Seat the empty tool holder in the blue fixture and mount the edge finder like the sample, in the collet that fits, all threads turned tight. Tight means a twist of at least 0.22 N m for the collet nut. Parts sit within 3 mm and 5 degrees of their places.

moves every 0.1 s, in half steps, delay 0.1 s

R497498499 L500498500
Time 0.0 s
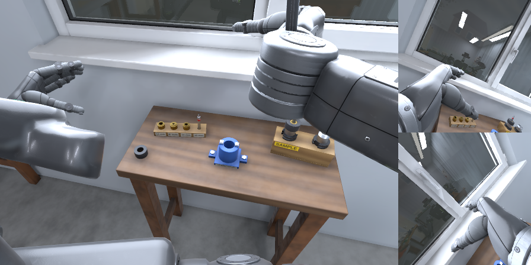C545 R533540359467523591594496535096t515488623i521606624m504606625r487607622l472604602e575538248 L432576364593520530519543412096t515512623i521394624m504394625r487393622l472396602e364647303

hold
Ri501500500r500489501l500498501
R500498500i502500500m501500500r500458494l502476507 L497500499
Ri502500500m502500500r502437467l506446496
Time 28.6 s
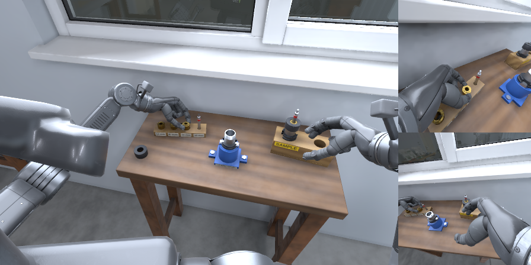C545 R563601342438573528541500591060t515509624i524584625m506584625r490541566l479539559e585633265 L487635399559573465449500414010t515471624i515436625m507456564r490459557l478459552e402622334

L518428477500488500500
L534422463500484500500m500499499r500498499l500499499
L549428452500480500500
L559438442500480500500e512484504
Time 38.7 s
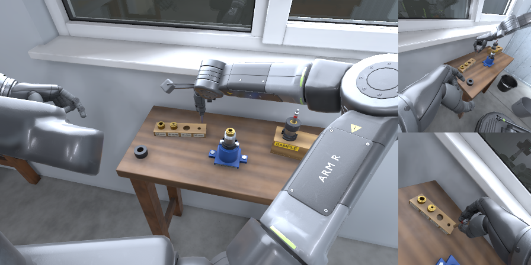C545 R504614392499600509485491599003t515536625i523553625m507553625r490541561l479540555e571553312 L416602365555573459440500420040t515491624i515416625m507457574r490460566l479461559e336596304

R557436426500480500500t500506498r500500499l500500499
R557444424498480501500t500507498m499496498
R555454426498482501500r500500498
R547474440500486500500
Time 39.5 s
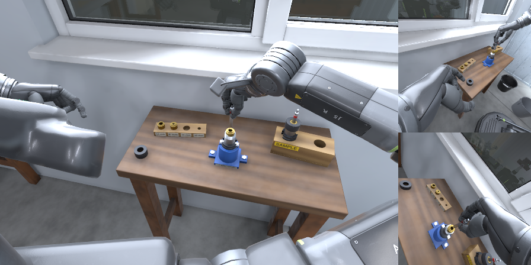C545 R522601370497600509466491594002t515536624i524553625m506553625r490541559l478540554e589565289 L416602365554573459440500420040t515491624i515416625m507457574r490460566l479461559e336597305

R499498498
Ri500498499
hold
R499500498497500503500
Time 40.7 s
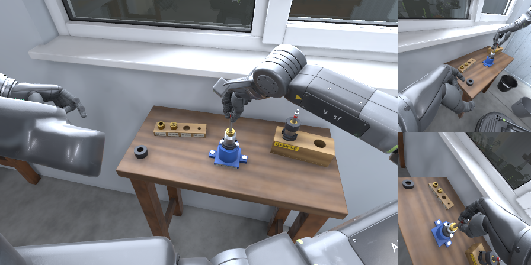C545 R522604370495600504466494594002t515536625i524553625m507553626r490541560l479540555e589566290 L416602365554573459440500420040t515491624i515416625m507457574r490460566l479461559e336597305

hold
hold
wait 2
R499502498e501508504
R499508498
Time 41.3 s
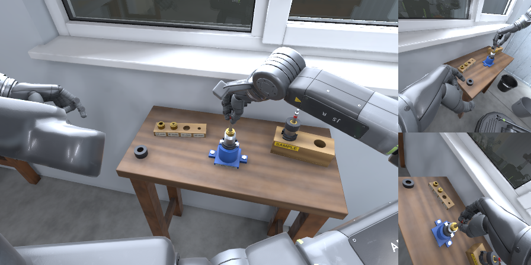C545 R522605370495600504466494594002t515536625i524553625m507553626r490541560l479540555e589567290 L416602365554573459440500420040t515491624i515416625m507457574r490460566l479461559e336597305

R499520498
R499524498
R499524498
R499520498
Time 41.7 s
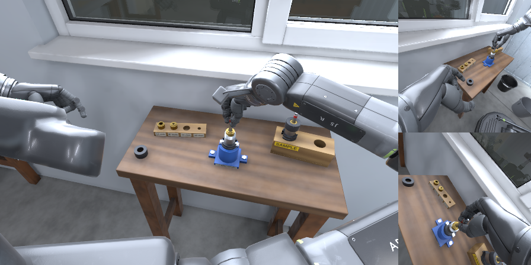C545 R522609370495600504466494594002t515536625i524553625m507553626r490541560l479540555e589569290 L416602365554573459440500420040t515491624i515416625m507457574r490460566l479461559e336597305

R499510496
hold
hold
hold
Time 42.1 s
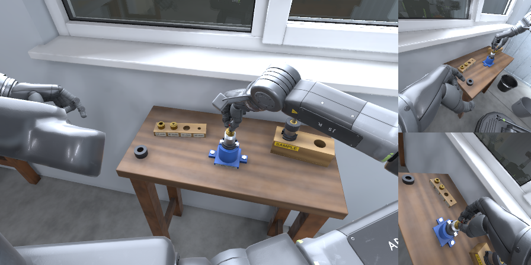C545 R522612370495600504466494594002t515536625i524553625m507553626r490541560l479540555e590569290 L416602365554573459440500420040t515491624i515416625m507457574r490460566l479461559e336597305

R499496498t499503499i500499500m500498499
R499494498t499500500i500499500m500499500
Rt500499500i500501500m500501500
Rt500498500i500502500m500502500
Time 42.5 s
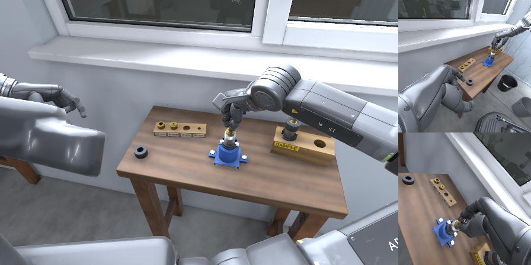C545 R522611370495600504466494594004t515535625i524553625m507554626r490541560l479540555e590569290 L416602365554573459440500420040t515491624i515416625m507457574r490460566l479461559e336597305

Rt500498500i500503500m500503500
Rt500497500i500503500m500503500
Rt500493500i500509500m500510499r500500502l500500502
Rt500493500i500511500m500511499
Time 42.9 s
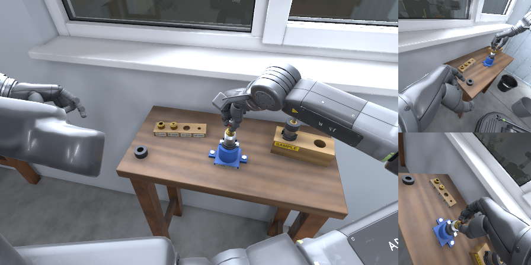C545 R522611370495600504466494594012t515531625i524558625m507559626r490541561l479540555e590569290 L416602365554573459440500420040t515491624i515416625m507457574r490460566l479461559e336597305

Rt500496499m500508499r500500503
Ri499504500l500500502
Rr500500502
Rr500500502 Lt500501500i500498500m500500501
Rl500499501 Lt500505501i502493501m499499512
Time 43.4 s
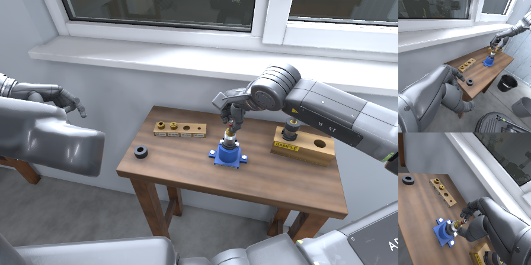C545 R522611370495600504466494594024t515527624i524566625m507567625r490541564l478540558e590569290 L416602365554573459440500420040t515491624i515416625m507457574r490460566l479461559e336597305

Rr500499501 Lt500513501i505486501m498485535
Rr500499501 Lt500518499i506485500m499463546
Rl501500501 Lt500515498i506486498m501443536
Rl501500501 Lt500509498m502453516
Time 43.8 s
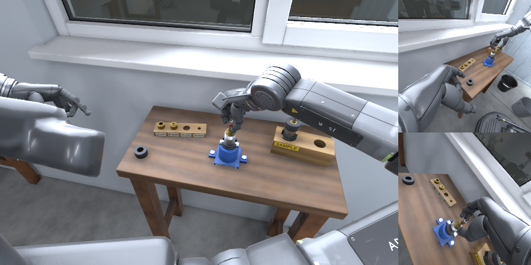C545 R522611370495600504466494594024t515527624i523566625m507567625r490540566l478539559e590569290 L416602365554573459440500420075t515506625i521400626m505433618r490460566l479461559e336597305

Lm501472502
hold
hold
R499474498t500493500i500507500m500506500 L517508501501494502500t500495501i500506501m500507500
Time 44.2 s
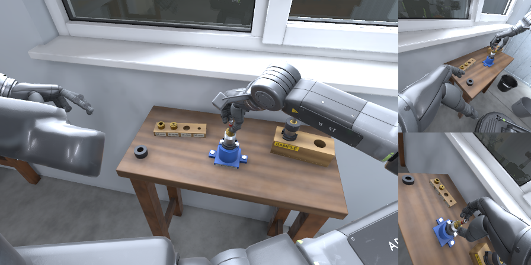C545 R522611370495600504466494594024t515527624i523566625m507567625r490540566l479539559e590569290 L416602365554573459440500420096t515512623i523395624m506395625r490460566l479461559e336597305

R501450497498500501500t500488500i500512500m500512500 L535520503502486506500t500489501i500512501m500512500
R508436493498506507500t500483500i500516500m500516500 L550534504504478511500t500488501i501511500m500512500
R518436485499514515500i500512500 L558540508506472513500t500487500i501507499m500512500
R534452476501522521500 L561540507507470515500t500494500i500507499m500505500
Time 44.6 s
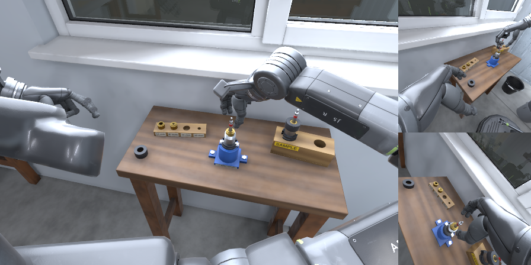C545 R523602369492600504469494595052t515514624i523580625m507580625r490540566l479539559e590568288 L424607366555577466450498414079t515500624i524408626m506407625r490460566l479461559e337597306

R546472468500526525500 L561538507505468515500t500494500i500504500m500505500
R551490464499526528500 L559536506505468515500i500504500m500503500
R551496464499526530500 L557538506505466515500t500495500i500500501
R547500465499528528500 L555538507507468515500t500498500i500502500
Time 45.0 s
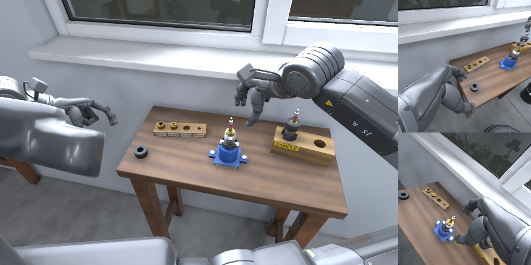C545 R532596363474596506488490599060t515509624i523584625m507584625r490540566l479539559e595583278 L437616369552583481470497405066t515493624i524413626m506413625r490460566l479461559e342595312

R545504466499528528500 L553542507506468513500t500497500m500502500
R545506466499528528500 L553546507506468513500t500501500i500499499m501500500
R544506466500526525500e494584462 L551548506504470513500t500501500i500500499e558504548
R545508466498526526500e489580461 L537544504504476511500m500499500e549506538
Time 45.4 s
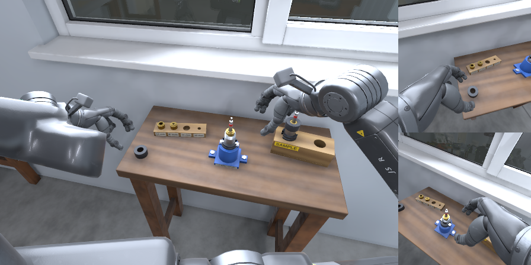C545 R541597357457589513510491599060t515509624i523584625m507584625r490540566l479539559e595602270 L448626371546589495492498400063t515491624i524413625m506415625r490460566l479461559e352595322

R547510463499526528500e483580461 L520534502504484507500i500501500e533508523
R546510461499526528500 L506520500
R548510461500526525500
R545510464499522522500 L497498499500498500500
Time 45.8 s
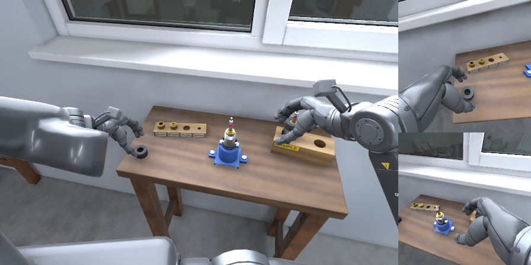C545 R551599350443579522531496595060t515509624i523584625m507584625r490540566l479539559e591619262 L452632373542591501502500400063t515492624i524414625m506414625r490460566l479461559e356597325

R537508471499518517500
R520504483499510509500 L499498498
hold
hold
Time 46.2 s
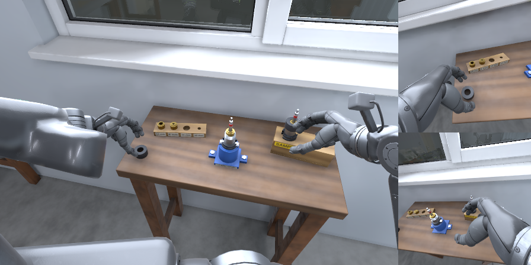C545 R558601346438573528541500591060t515509624i523584625m507584625r490540566l479539559e588625259 L452632372542591501503500400063t515492624i524414625m506414625r490460566l479461559e356597325

R497496499500500500500
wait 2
R497498499
R496498499 L496498499
R496496499
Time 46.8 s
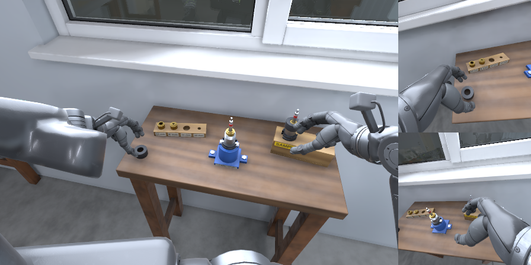C545 R558601346438573528541500591060t515509624i523584625m507584625r490540566l479539559e588625259 L452632372542591501503500400063t515492624i524414625m506414625r490460566l479461559e356597325

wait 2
R497498499
hold
L497506503t500495500i500505500m500505500
L497522509
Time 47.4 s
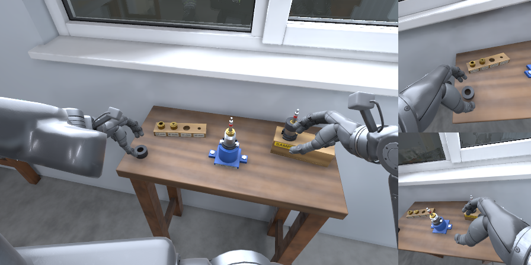C545 R557601346438573528541500591060t515509624i523584625m507584625r490540566l479539559e589625259 L452632373542591501503500400063t515492624i524414625m506414625r490460566l479461559e356597325

L497534511t500497500i500502500m500501500
L498538507500502500500t500493499i500504500m500503499r500500498l500499499
L498534501t500496500i500505500m500505500r500500501l500500501
L497528499t500496500m500505500r500500501l500500501
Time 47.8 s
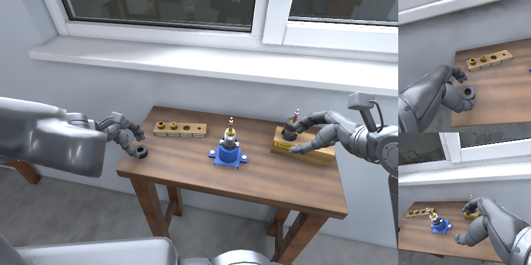C545 R557601346438573528541500591060t515509624i523584625m507584625r490540566l479539559e589625259 L452640375542591501502500400051t515485624i524420625m506419625r490460565l479461559e356601324

L499520498t500497500i500505500m500504500
Lt500496500i500504500m500505500
Li500504500
Lt500497500i500504500m500504500
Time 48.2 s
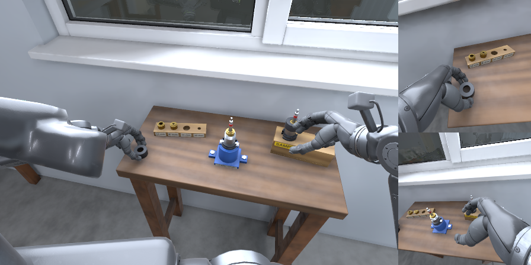C545 R557601346438573528541500591060t515509624i523584625m507584625r490540566l479539559e589625259 L452643375542591501502500400041t515481624i524426625m506425625r490460566l478461560e356603324

Lt500496500i500504500m500504500
Lt500501500i500499500m500504500
Lt499500500i499500500m501500500
Lt500495499i500502499m500501499r500500499l500500499
Lt501489498i500505499m500503499r500500497l501500497
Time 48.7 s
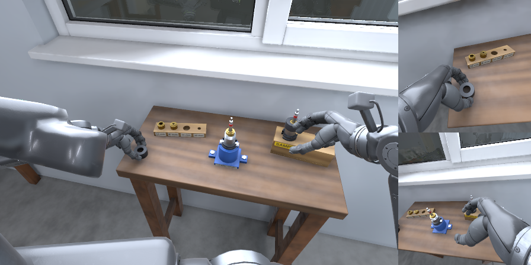C545 R557601346438573528541500591060t515509624i523584625m507584625r490540566l479539559e589625259 L452643375542591501502500400039t515482624i523427625m507428625r490460566l478461560e356603324

L497494499t501493499i500503500m500502499
L499474498t501493499i500503500m500503499r500500497l501499497
L506448498500502500500i499504499r500500497l501500497e505468509
L525424498500506500500t501492499i499505499m500504499r500500497l500500498e519454519
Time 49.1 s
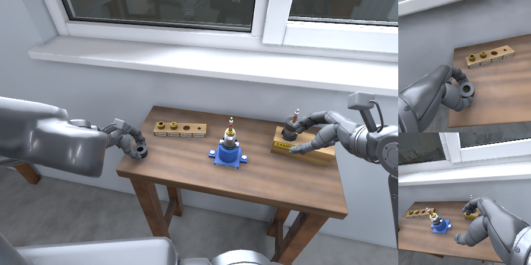C545 R557601346438573528541500591060t515509624i523584625m507584625r490540566l479539559e589625259 L452640375542591501502500400037t515479624i524428625m507428625r490460563l479461556e356600325

L543410496500508500500r500500497l500500498e534448526
L563408494500508500500t501490498i500505499m500505499r500500497l500500498e551450533
L573414492500508500500t501489498i500506499l500499498e565452535
L583422491499510498500r500499498l500499498e572456533
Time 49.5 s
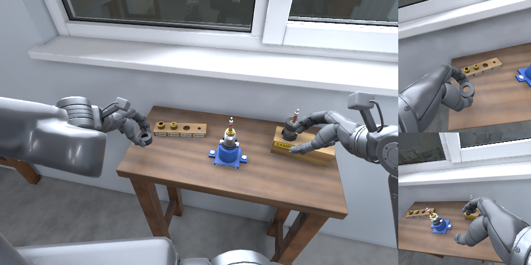C545 R557601346438573528541500591060t515509624i523584625m507584625r490540566l479539559e589625259 L462623374542591498497500400036t515479624i524428625m507428625r490460559l479461554e366590331

L588428492501510497500e582456530
L592434490502510499500r500499498l500499499e587458526
L594438490500510500500e589462521
L596442491500510500500e592466516
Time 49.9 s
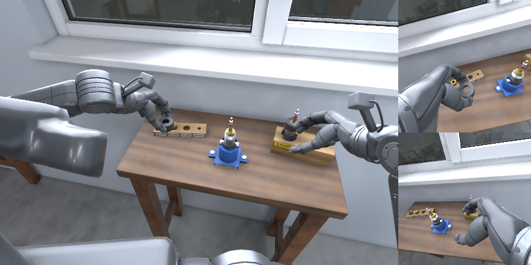C545 R557601346438573528541500591060t515509624i523584625m507584625r490540566l479539559e589625259 L481609373542591495489500401036t515479624i524428625m507428625r490459557l478459552e384581337

L596450491502510499500r499498499l500499499e596466510
L602454489502510499500e601470504
L602458489501510497500e597458495
L602470489499510498500e594440483
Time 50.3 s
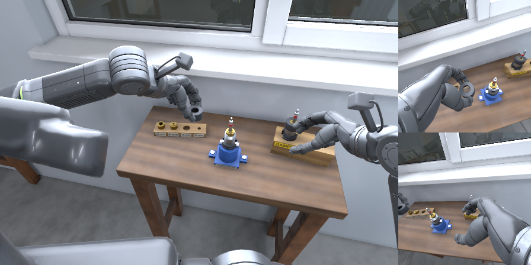C545 R557601346438573528541500591060t515509624i523584625m507584625r490540566l479539559e589625259 L502599372541591492482500402036t515479624i524428625m507428625r490458556l478458551e403574338

L595484489502508499500e587436475
L571502491502504499500e566456478
L540516495501502497500e540484489
L513514500
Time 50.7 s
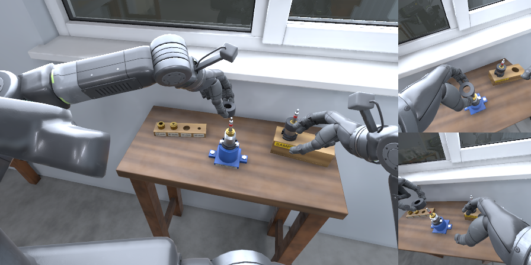C545 R557601346438573528541500591060t515509624i523584625m507584625r490540566l479539559e589625259 L520598370541591490477500403036t515479624i524428625m507428625r490457556l478458551e417565335

L500506500
L496498499500500500500
hold
Lt502489498i499506499
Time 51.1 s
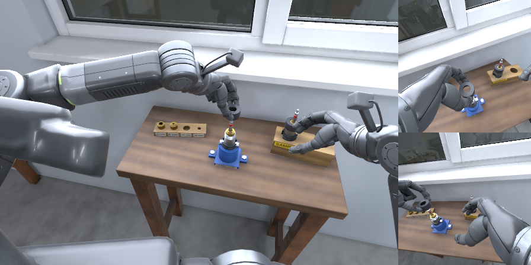C545 R557601346438573528541500591060t515509624i523584625m507584625r490540566l479539559e589625259 L521599370541591490477500403036t515479624i524428625m507428625r490457556l478458551e417565335

L499502498
L497508499
L497520497
L497530497
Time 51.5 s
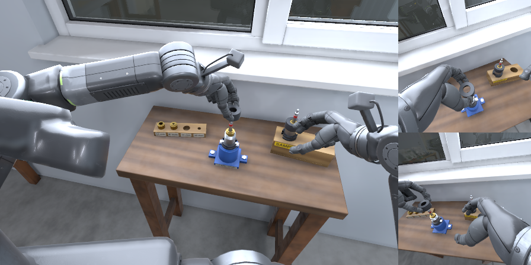C545 R557601346438573528541500591060t515509624i523584625m507584625r490540566l479539559e589625259 L521601370541591490477500403036t516479624i524428625m507429625r490457556l478458551e417567335

L497540497
L497546499502500499500
L497548499
L497540499
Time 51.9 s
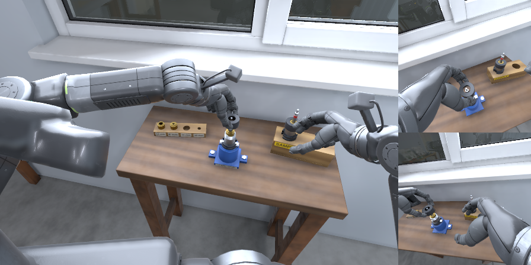C545 R557601346438573528541500591060t515509624i523584625m507584625r490540566l479539559e589625259 L521610370541591490477500403036t516479624i524428625m507429625r490457556l478458551e416572337

L499528498
L499520498e506504500
L497514497
L497504497
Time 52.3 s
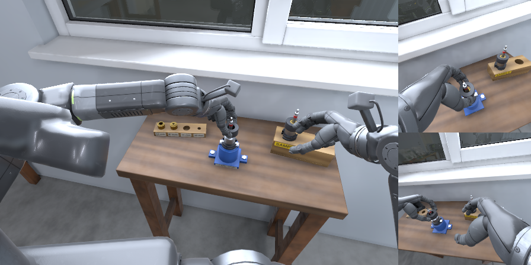C545 R557601346438573528541500591060t515509624i523584625m507584625r490540566l479539559e589625259 L521617370541591491477500403036t516479624i524428625m507429625r490457556l478458551e416573337

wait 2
Lt501495499i500503499m500503499
Lt500501500i500500501m500501500
Li500499500m500499500
Lt500501500i500498500m500498500
Lt500502500i500498499m500497500
Lt500503500i500497500m500497500
Lt500506500i500494500m500494500r500500503l500501503
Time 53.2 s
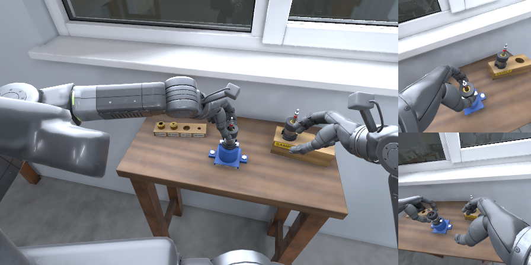C545 R557601346438573528541500591060t515509624i523584625m507584625r490540566l479539559e589625259 L521617370541591491477500403042t516482624i524425625m507425625r490457556l478458551e416573337

Lt499504500r500501504
Lt499503500r500502507l501502506
Ll500501503
R489496504501494496500t500503500i500499500 L497484499r500500503l500500503
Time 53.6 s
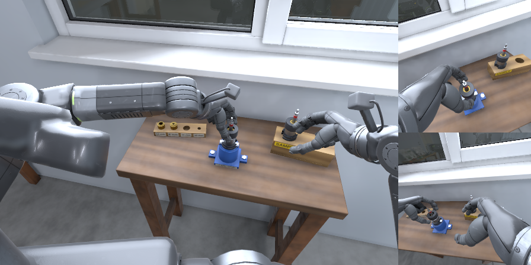C545 R557601346438573528541500591060t515509624i523584625m507584625r490540566l479539559e589625259 L521617370541591490477500403051t515486624i524420625m507420625r490459563l478460556e416573337

R473494515500486487500t500508500i500497500m500497500r500500499l500500499 L497462499r500500502l500500502
R460490526502478480500t500503500i500498500m500498500r499500500l500499500 L497438499r500500502
R455490530501474477500t500503500 L497424499
R457490529502472476500t500499500i500499500m500499500r500500501l500500501 L482424498497504497500r500500502l501500501e489468493
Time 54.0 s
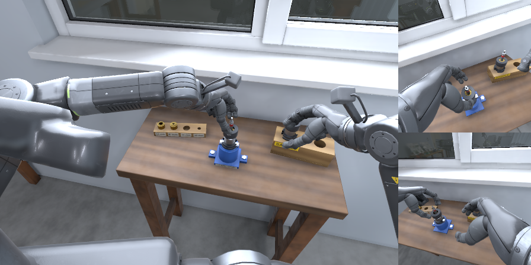C545 R551600350444580520528496596053t515514624i523582625m507582625r490540566l479539559e592617264 L521606370541591491477501403052t515487624i524420625m507420625r490459565l478460558e417569336

R459490529502470476500 L454432496496510493500e453470499
R458490527502470476500 L423450496494516489500e413488506
R456492525500472475500 L398472496493520485500l500501501e387516510
R460492524501472477500 L387490498492522484500e376542508
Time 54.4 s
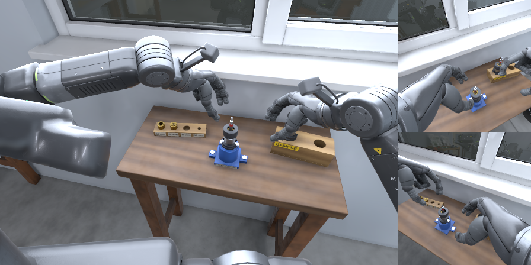C545 R543599356455589510506492599053t515513624i523581625m507581625r490540566l479539560e596602270 L508596369546587483467499406052t515487624i524420625m507420625r490459566l479460559e400567336

R461494524502472476500 L383504497492524484500e375554500
R461494524502472476500 L384510495490524484500
R461492524502472476500 L384512495490524482500
R460494524501472477500 L387516496490524484500
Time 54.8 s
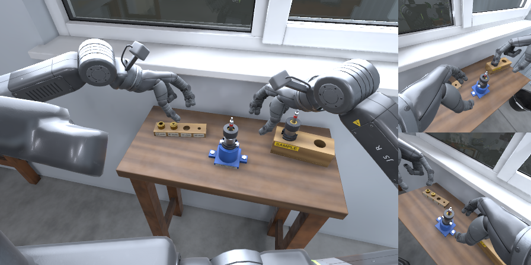C545 R535599361470595503484492598053t515513624i523581625m507581625r490540566l479539560e596586276 L484597368552580470452499412052t515487624i524420625m507420625r490459566l478461560e375579334

R460496524502472476500 L389518497493522485500
R458498525502472476500 L406516496494518489500
R458500525502472476500 L429512495495512491500e451534474
R458506525501472477500 L456506496
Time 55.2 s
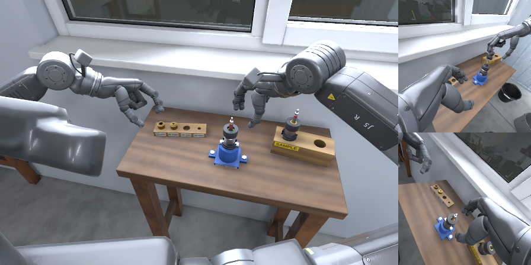C545 R527599366487599500463495593053t515513624i523581625m507581625r490540566l479539560e592570285 L465601367555574460442500419052t515487624i524420625m507420625r490459566l478461560e360591328

R460516524501472477500 L480502498499504498500
R468528517501478483500
R484538508501488491500
R494544500
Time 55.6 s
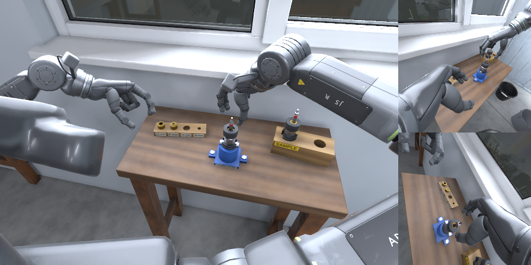C545 R522605370500600499449501586053t515513624i523581625m507581625r490540566l479539560e587563292 L463601367555573459440500420052t515487624i524420625m507420625r490459566l478461560e358592327

R499546496502500499500e506522504
R499544496t500505500i500495500m500495500
R499538498
R497528499i500495500m500495500
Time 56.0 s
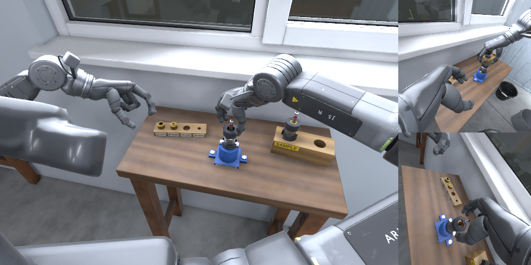C545 R522614370500600500448500586046t515516624i523578625m507577625r490540566l479539560e588567292 L463601367555573459440500420052t515487624i524420625m507420625r490459566l478461560e358592327

R497512499t500504500i500495500m500495500
Ri500495500m500495500
Rt500503500i500495500m500495500
Rt500498500i500495500m500495500
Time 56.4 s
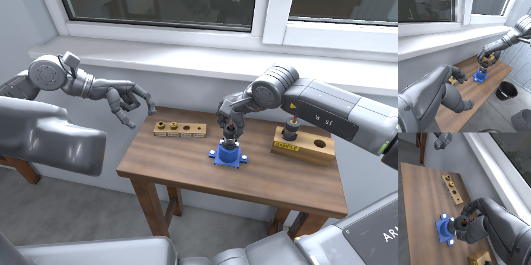C545 R522616370500600500449500586038t515518624i524571626m507572626r490540566l479539560e588567292 L463601367555573459440500420052t515487624i524420625m507420625r490459566l478461560e358592327

Ri500495500m499500500
Rt500503500i500499500m500499500r500500499
R499498496t500509499i500498499m500497499r500500498l500500498
Rt500510499i500497499m500496499r500500497l501500497
Rt500506499r500500497
Rt500506499i499496499r500500497l501500497
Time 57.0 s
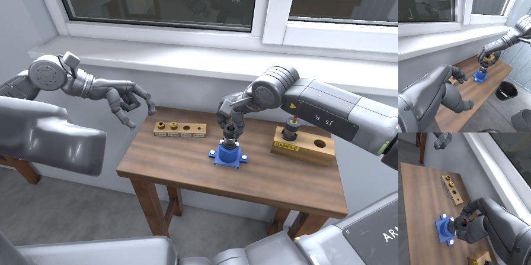C545 R522616370500600500449500586036t515520624i524571625m506571626r490540564l479539558e588567292 L463601367555573459440500420052t515487624i524420625m507420625r490459566l478461560e358592327

R497496499500512500500r500500497
R499496498500532500500t501508499i499494499m500494498r500500497l500500498
R499498496500556500500r500500497l500500498
R499498496499576498500i500495499l500501498e477460520
